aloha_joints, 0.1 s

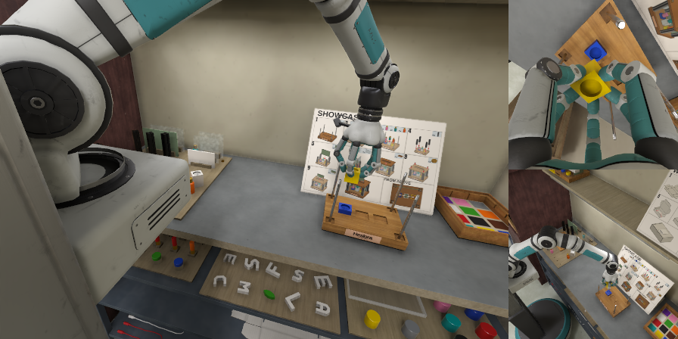R joints 42 49 76 -3 57 59, 534 -433 183, -4 -1 -100, -16 -99 2, 36, tips 0 -29 147, 24 -8 146, 14 20 146, -14 20 146, -25 -9 146. Torso joints 824. Base. Camera -138 -282 486, 87 20 -46, 25 -97 6
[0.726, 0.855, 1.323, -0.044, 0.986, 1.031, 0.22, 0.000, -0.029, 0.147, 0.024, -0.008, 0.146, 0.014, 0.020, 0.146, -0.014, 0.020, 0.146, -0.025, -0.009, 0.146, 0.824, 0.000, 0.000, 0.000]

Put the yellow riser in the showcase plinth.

[0.785, 0.996, 1.145, -0.056, 1.016, 0.941, 0.13, 0.000, -0.014, 0.140, 0.007, -0.004, 0.138, 0.010, 0.005, 0.139, -0.009, 0.005, 0.139, -0.007, -0.004, 0.138, 0.824, 0.000, 0.000, 0.000]
